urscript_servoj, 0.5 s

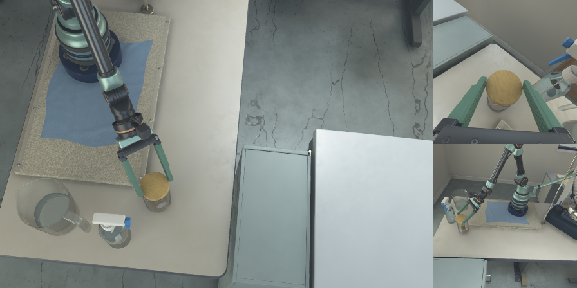R joints 58 17 135 -22 172, 254 -407 140, 40 -65 -65, -79 -60 10, 69. Camera 383 -712 1166, 1 38 -92, 99 9 5
servoj([1.0131, 0.3020, 2.3520, -0.3763, 3.0032])
rq_move(35)

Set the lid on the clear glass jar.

servoj([1.0109, 0.3305, 2.3502, -0.4033, 3.0046])
rq_move(66)
